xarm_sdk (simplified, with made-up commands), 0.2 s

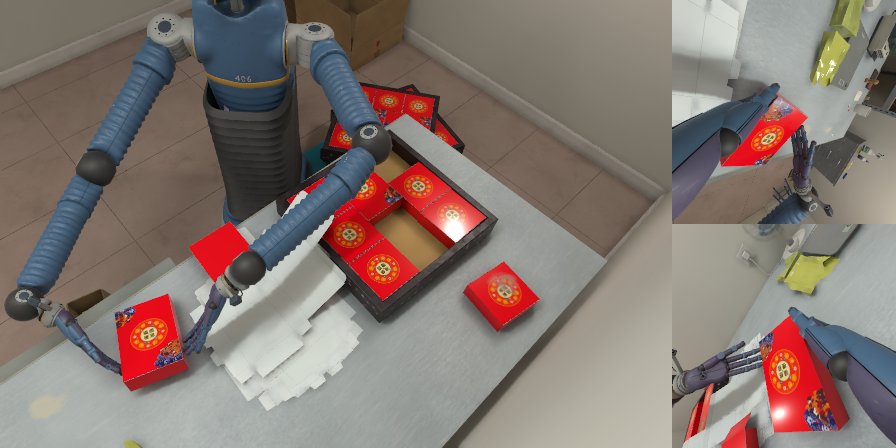R 1016 -191 887, -35 94 -4, 83 28 -48, 31, tips 62 120 84, 27 160 111, 4 173 117, -18 163 112. L 1031 -42 946, 39 -91 13, -33 -1 94, 32, tips 62 -120 84, 27 -160 111, 4 -173 116, -18 -163 112. Camera 1461 357 2063, -56 0 -83, -5 100 3
right.set_servo_cartesian([1015.9, -191.2, 887.0, -95.2, -61.2, 24.8])
right.set_gripper_position(229)
right.move_thumb(61.7, 120.4, 83.8)
right.move_index(27.0, 160.4, 110.8)
right.move_middle(3.8, 173.0, 116.9)
right.move_ring(-18.2, 162.6, 111.9)
left.set_servo_cartesian([1031.2, -42.2, 946.2, 82.3, -17.5, 25.7])
left.set_gripper_position(231)
left.move_thumb(61.7, -120.3, 84.0)
left.move_index(27.0, -160.5, 110.8)
left.move_middle(4.1, -173.4, 116.2)
left.move_ring(-18.2, -162.5, 112.0)

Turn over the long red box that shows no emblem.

right.set_servo_cartesian([1018.7, -186.8, 858.0, -94.6, -64.5, 24.4])
right.set_gripper_position(214)
right.move_thumb(61.8, 120.5, 83.9)
right.move_middle(4.6, 169.0, 121.9)
right.move_ring(-18.2, 162.3, 111.9)
left.set_servo_cartesian([1033.6, -44.6, 923.1, 82.2, -20.2, 26.3])
left.set_gripper_position(219)
left.move_thumb(61.8, -120.6, 84.1)
left.move_index(27.1, -160.6, 110.7)
left.move_middle(4.4, -169.4, 120.3)
left.move_ring(-18.2, -162.4, 111.9)
